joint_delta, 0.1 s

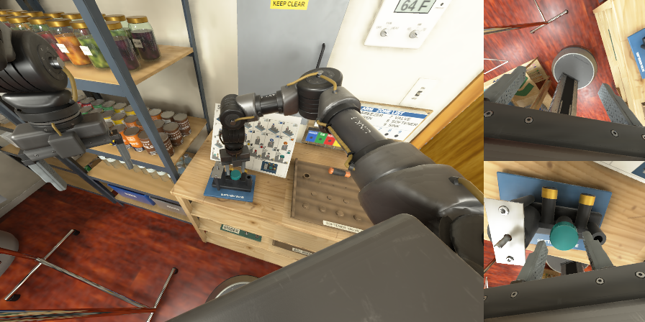R joints 94 18 -108 91 -73 3 170, 542 -150 966, 0 0 -100, -12 -99 0, 54. L joints 150 13 -139 115 -47 47 -166, 437 196 1232, -10 11 -99, 25 -96 -13, 110. Torso joints 817. Head -20 48. Camera 125 -27 1511, 63 -23 -74, -34 -94 0

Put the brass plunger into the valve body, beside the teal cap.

R540518482540509525441500 L501499501499500502500500 T498
